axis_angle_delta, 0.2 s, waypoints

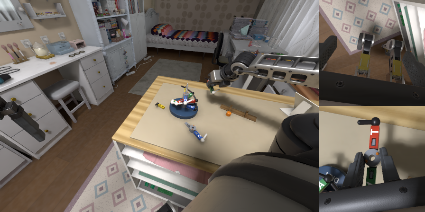R 398 -579 123, 57 -30 -76, -46 -89 0, 26. L 378 142 228, 0 0 -100, 0 -100 0, 110. Base. Head -34 41. Camera 109 -48 442, 62 -43 -66, -57 -82 0

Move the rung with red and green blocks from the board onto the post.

right position: -0.5 5.8 3.7; rotation: 0.00 0.00 1.00 15.0; gripper: 2.0
left position: 0.0 0.0 0.0
base: 0.0 0.0 0.0
head: 0.1 0.0
